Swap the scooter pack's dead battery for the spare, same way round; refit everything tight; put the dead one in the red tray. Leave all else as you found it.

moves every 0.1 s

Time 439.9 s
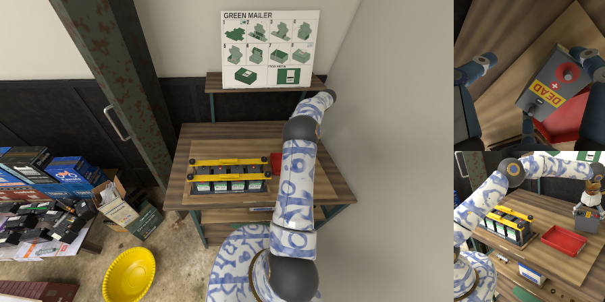C548 R590649421489593534529536411113t500442647i560531646m440530646e551580334

Ri447490493m553490493
Ri446490492m553490492
Ri446491492m554491492
hold
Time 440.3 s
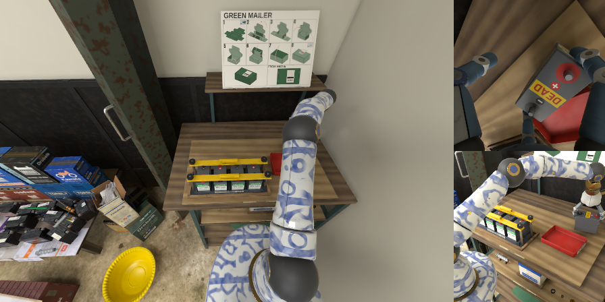C548 R590649421489593534529536411113t500442647i560532646m440531646e551580334

Ri445491492m554492492
Ri445491492m555492492
Ri445491492m555493492
R500494498i445491492
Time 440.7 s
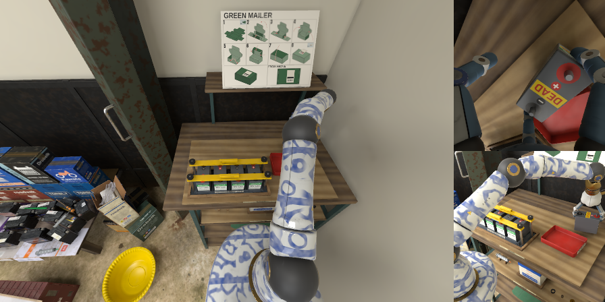C548 R590649421489593534529536411114t500442647i561533646m440533646e551580334

R499487494498501499500e493496498
R497480487498504499500i444491492
R491478474498508499500m555491492
R487481461497512499500i444491491m556491491
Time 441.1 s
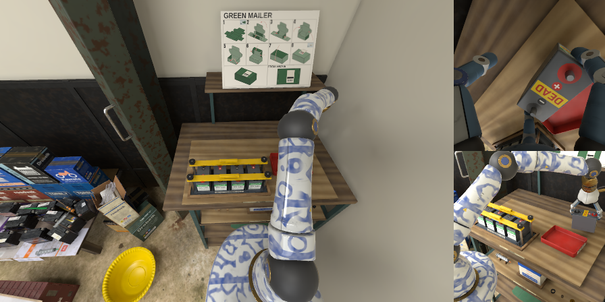C548 R589644414492593535522536409114t500442647i561534646m440534646e546573330

R484486451496514499500i444491491
R484491447495515500500
R485495451495513500500i444491491m556491491
R487496459495510500500
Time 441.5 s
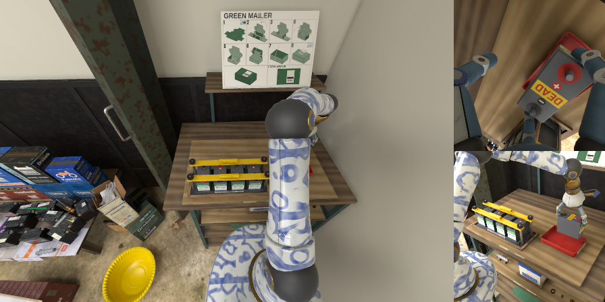C548 R583642394499595533503533406115t500442647i561534646m440534646e533558318

R491497471496506500500i444491491m556491491
R495499483
R498499492
Rm556491491
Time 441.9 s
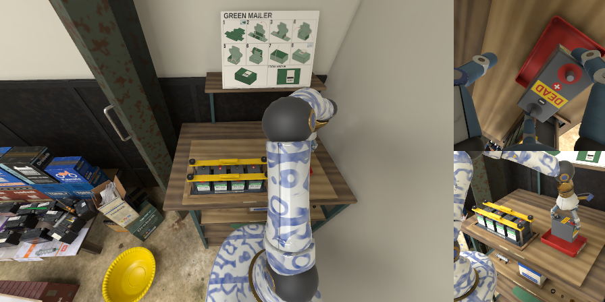C548 R581643388500595531500531405115t500442647i560535646m440534646e530554312

hold
hold
hold
Ri443491491
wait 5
R500504499499501500500e496504505
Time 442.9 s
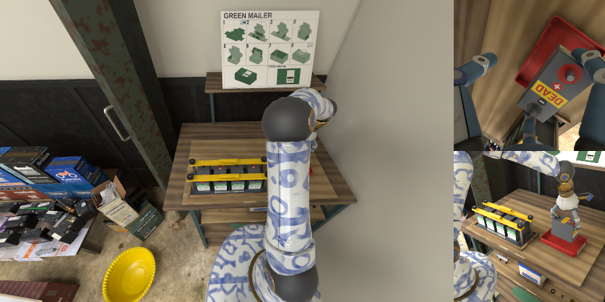C548 R581643388500595531500531405115t500442647i560535646m440534646e530554312

R500513499
R500519500
R500518500499500500500
R499511499i443491491
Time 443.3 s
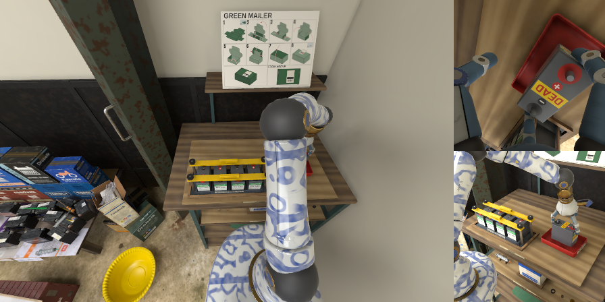C548 R581651389500595531499531405115t500442647i560535646m440534646e530557316

R500505499m556492491
R499502499499500500500
R500501499
hold
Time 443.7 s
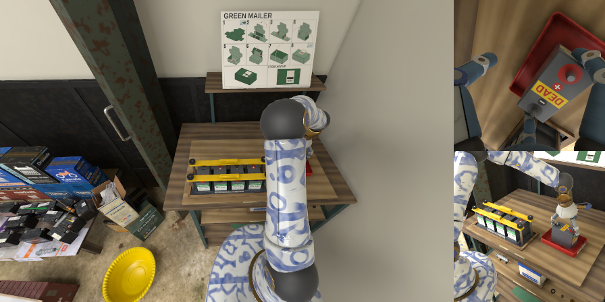C548 R581654389500595532499532405115t500442647i561535646m440535646e530558317

R500499499
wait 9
Ri443492491
hold
hold
Rt500492502i504502502m496502502
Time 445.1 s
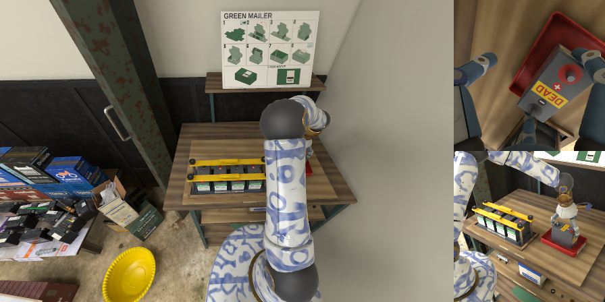C548 R581654389500595531499531405115t500442647i561535646m440535646e530558317

Ri502501502m498501502
Rt500492502i501500503m500500503
Rt500491500i503502501m498502501
Rt500490499i505504500m496504500
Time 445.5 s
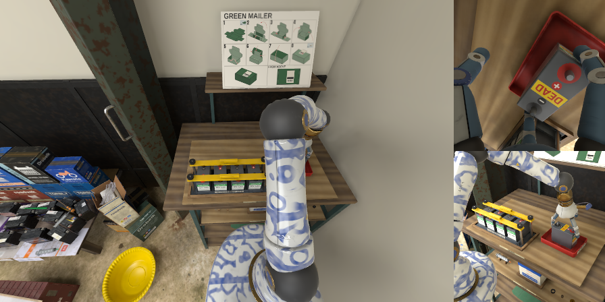C548 R581654389500595531499531405130t500429649i565537648m436537648e530558318

Rt500489498i509507497m492506498
Rt500490498i507505497m492505497
Ri504502498
hold
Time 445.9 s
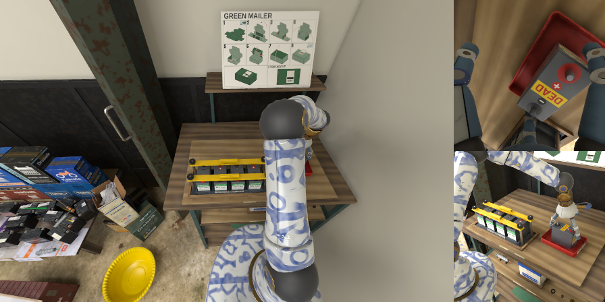C548 R581654389500595531499531405142t500418647i573542645m428542646e530558318

Rm499500500
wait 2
R500496500i498499501m502499501
R500491500
R500486500
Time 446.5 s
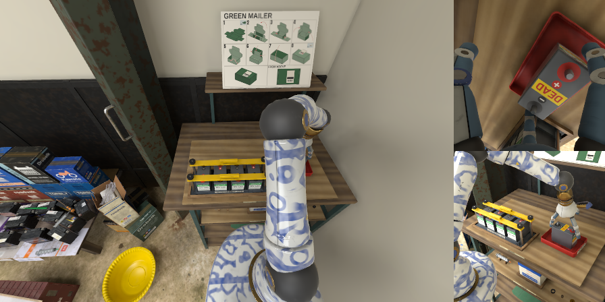C548 R581652389500595531499531405142t500417647i572542646m428542646e530557317

R500480500
R500468499
R498456496
R495451485
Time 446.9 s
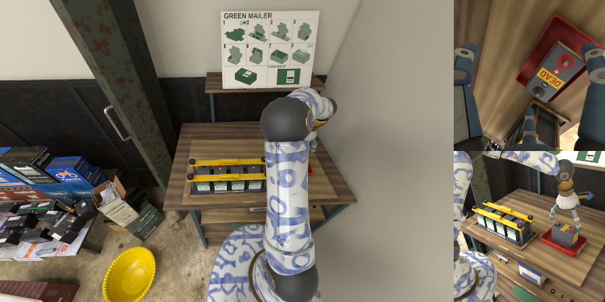C548 R581642388500595531499531405142t500417647i571541646m429542646e529553312

R491454471
R487465458
R485476453
R487486460499500500500
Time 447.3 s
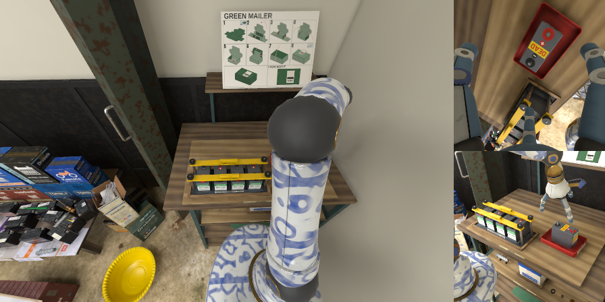C548 R577625375500595532499532405142t500417647i571541646m429542646e529542291

R491492471e507487461
R495497484e504494480
hold
hold
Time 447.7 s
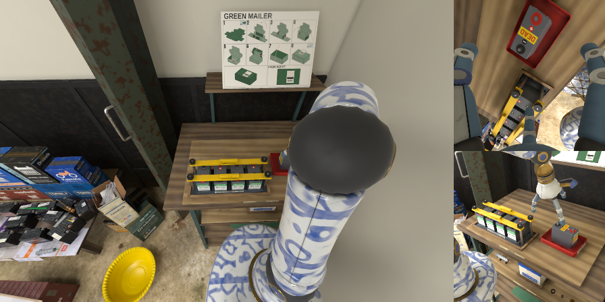C548 R574622365501595531499531405142t500417647i571541646m429542646e531538280

hold
hold
hold
hold
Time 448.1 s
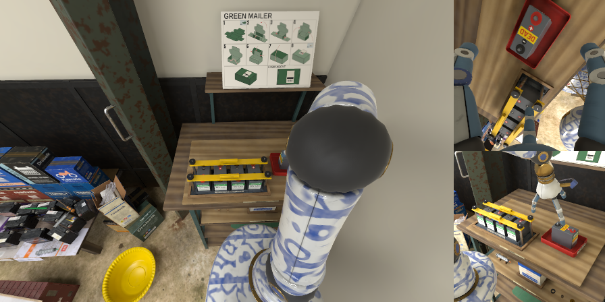C548 R574622365500595531499531405142t500417647i571541646m429542646e531538281

hold
hold
hold
hold
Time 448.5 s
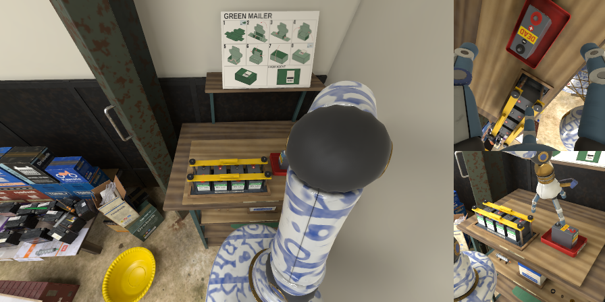C548 R574622365500595531499531405142t500417647i571541646m429542646e531538281

done
